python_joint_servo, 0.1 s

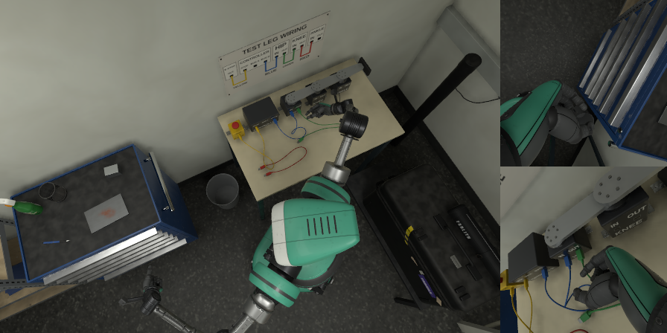R joints -12 122 -65 84 -124 -57 -25, 320 -615 97, 53 76 -38, 49 -64 -59, 12, tips 15 28 124, 15 66 125, 7 43 74, -10 40 66, -22 39 60. L joints 12 73 11 96 83 -80 125, 519 457 194, 64 -63 -45, 6 -54 84, 13, tips 15 -27 124, 15 -67 125, 6 -43 74, -10 -40 66, -22 -39 60. Torso joints 274. Base. Camera 75 167 1620, 22 -23 -95, -84 -54 -6
right.servo_j([-0.215, 2.130, -1.130, 1.458, -2.160, -1.003, -0.445])
right.gripper.move(0.012)
right.move_thumb(0.015, 0.028, 0.124)
right.move_index(0.015, 0.066, 0.125)
right.move_middle(0.007, 0.043, 0.074)
right.move_ring(-0.010, 0.040, 0.066)
right.move_little(-0.022, 0.039, 0.060)
left.servo_j([0.210, 1.267, 0.190, 1.679, 1.441, -1.394, 2.189])
left.gripper.move(0.013)
left.move_thumb(0.015, -0.027, 0.124)
left.move_index(0.015, -0.067, 0.125)
left.move_middle(0.006, -0.043, 0.074)
left.move_ring(-0.010, -0.040, 0.066)
left.move_little(-0.022, -0.039, 0.060)
torso.move(0.274)
base.move(0.000, 0.000, 0.000)

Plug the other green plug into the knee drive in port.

right.servo_j([-0.157, 2.145, -1.163, 1.512, -2.161, -0.977, -0.649])
right.gripper.move(0.013)
right.move_middle(0.007, 0.044, 0.074)
left.move_index(0.015, -0.066, 0.125)
left.move_middle(0.006, -0.044, 0.074)
left.move_little(-0.021, -0.039, 0.060)
